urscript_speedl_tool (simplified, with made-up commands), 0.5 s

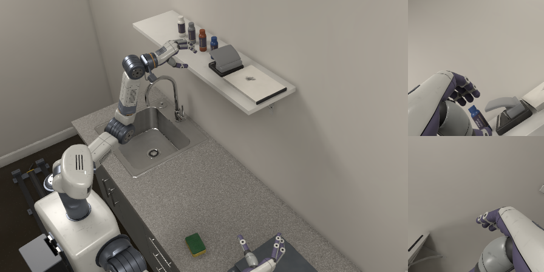R 126 1031 675, -1 -11 99, 100 2 2, 96, tips 15 -12 123, 21 106 124, 4 106 125, -13 107 122, -28 104 102. L -91 799 1340, 73 56 40, -51 83 -23, 52, tips 15 -13 124, 21 -80 125, 4 -80 125, -12 -80 122, -28 -83 109. Base. Camera 1572, -3 67 74, 100 4 0

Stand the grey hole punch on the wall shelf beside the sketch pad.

right: speedl(in_tool([0.000, 0.000, 0.000, 0.00, 0.00, 0.00]), a=5)
right: rq_move(0)
right: set_thumb([0.000, 0.000, 0.000])
right: set_index([0.000, 0.000, 0.000])
right: set_middle([0.000, 0.000, 0.000])
right: set_ring([0.000, 0.000, 0.000])
right: set_little([0.000, 0.000, 0.000])
left: speedl(in_tool([0.004, 0.013, -0.029, -0.16, 0.02, -0.07]), a=5)
left: rq_move(116)
left: set_thumb([0.000, 0.000, 0.000])
left: set_index([0.000, 0.000, 0.000])
left: set_middle([0.000, 0.000, 0.000])
left: set_ring([0.000, 0.000, 0.000])
left: set_little([0.000, 0.000, 0.000])
set_base([0.000, 0.000, 0.000])
